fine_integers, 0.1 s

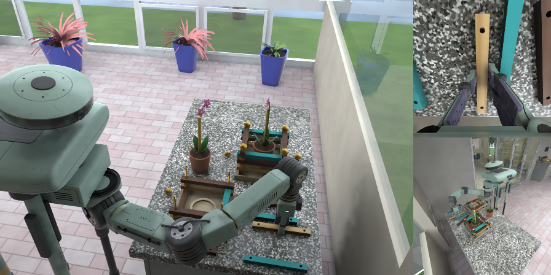R 800 77 20, 0 0 -100, 1 100 0, 19. Base. Camera 688 -748 967, -14 80 -59, 99 17 0
79952,7654,2044,-180,-31405,-62,1907,0,0,0

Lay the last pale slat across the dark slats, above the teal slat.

79952,7653,2444,-184,-31404,-63,14,3,19,2
